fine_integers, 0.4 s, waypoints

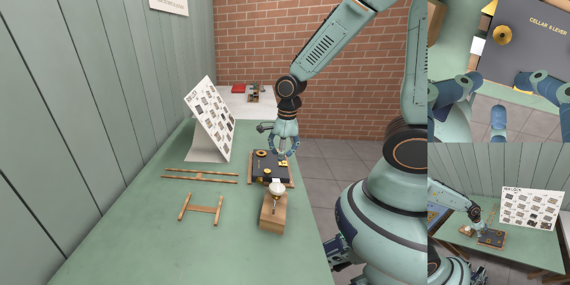R 258 -136 123, 0 -1 -100, -17 -99 1, 38, tips 0 -27 147, 23 14 146, -23 13 146. Base. Camera 355 498 524, 21 -85 -49, -98 -21 -6
25839,-13607,12306,31210,-2607,33,3756,0,-2705,14658,2257,1369,14607,-2336,1331,14635,0,0,0

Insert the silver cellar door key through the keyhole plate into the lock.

26856,-5447,13513,30675,6671,53,3791,0,-2737,14654,2291,1396,14620,-2307,1317,14594,1,2,0
